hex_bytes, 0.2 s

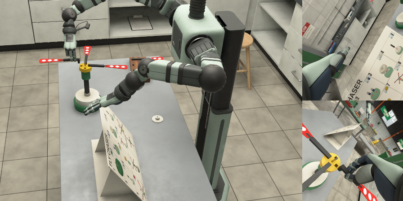R -331 1013 1615, 0 100 -1, 8 -1 -100, 7, tips 13 29 104, 20 48 105, 6 49 105, -9 36 47. L -122 972 1156, 0 100 -1, 100 0 -6, 25, tips 47 -87 62, 23 -120 82, 3 -129 85, -15 -122 82. Base. Camera 1292, 2 61 79, 100 -4 0

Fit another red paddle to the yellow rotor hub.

8218027E77F37F480EFFF800800800800800800800800800800800800800800800800800800B20800800800800800800800800800800800800800800800
